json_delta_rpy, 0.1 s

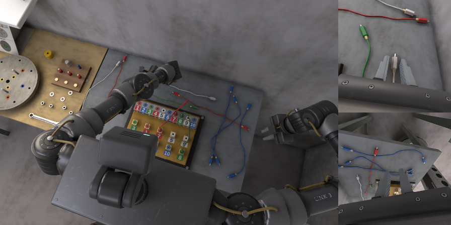R 413 -381 196, -13 28 -95, -91 -42 0, 21. L 580 270 19, 10 66 -74, 99 -15 0, 26. Base. Camera 83 -101 1238, 27 13 -95, 32 -95 -4

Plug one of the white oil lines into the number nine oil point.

{}
